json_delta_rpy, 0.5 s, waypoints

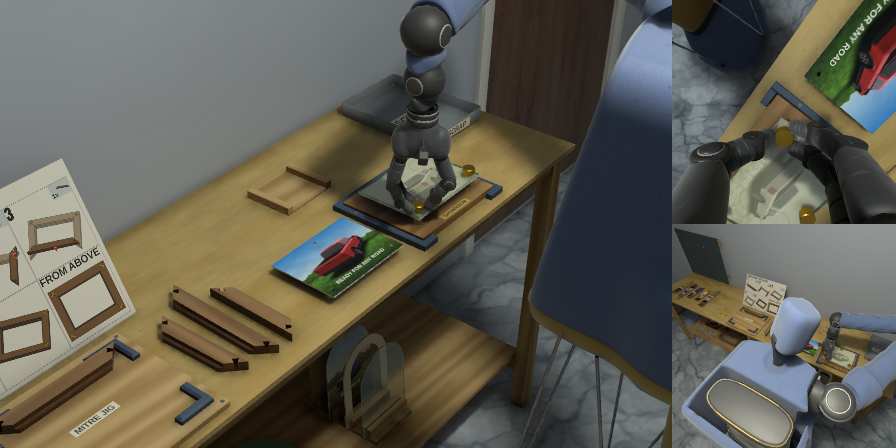R 562 -96 68, 0 -1 -100, 81 58 0, 14, tips 0 -22 176, 15 15 178, -15 15 178. Base. Camera -494 1402 1253, 53 -63 -56, -76 -65 0

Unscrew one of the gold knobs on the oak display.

{"arm": {"position": {"x": -0.4, "y": 0.1, "z": 0.0}, "rotation": {"roll": 0.1, "pitch": 0.0, "yaw": 53.9}, "grip": 0.00, "thumb": {"thumb_x": 0.0, "thumb_y": 12.5, "thumb_z": -5.0}, "index": {"index_x": 0.0, "index_y": -10.1, "index_z": -4.1}, "middle": {"middle_x": 0.0, "middle_y": -11.0, "middle_z": -4.0}}, "base": {"forward": 0.1, "left": 0.6, "turn_left": 0.0}}
